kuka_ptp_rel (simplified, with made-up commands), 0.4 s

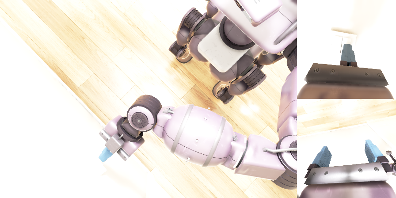R joints 161 90 -81 113 -42 115 -112, 466 -253 1321, 0 0 -100, 0 100 0, 94. L joints 145 50 -96 93 -114 69 -99, 804 14 1205, 82 0 -57, 0 100 0, 0. Torso joints 127. Camera 698 68 2034, -9 -10 -99, -71 70 0

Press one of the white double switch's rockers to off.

R: PTP_REL {A1 -0.10, A2 -0.01, A3 -0.05, A4 -0.07, A5 -0.10, A6 -0.02, A7 -0.12}
L: PTP_REL {A1 -0.47, A2 -0.57, A3 0.08, A4 -1.56, A5 0.03, A6 -0.54, A7 -0.89}
L: GRIP(0.1)
